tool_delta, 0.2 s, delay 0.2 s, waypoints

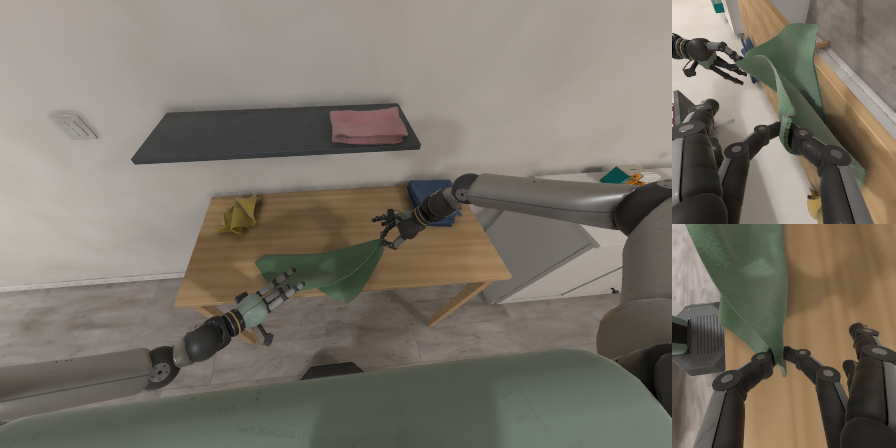R 163 642 429, -56 82 3, -3 -6 100, 0, tips 0 -11 145, 23 78 145, 0 3 147, -23 77 145. L -147 643 252, 64 39 66, -47 88 -6, 0, tips 0 8 145, 23 -78 145, 0 -7 148, -23 -84 143. Base. Head -6 52. Camera 766, 0 79 61, 100 0 0

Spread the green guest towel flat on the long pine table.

R523479471496496500500t500526485i500501500m500462472r500500500 L479472476485504475500t500473484i500500500m500540471r500496497 B500499500 E500499
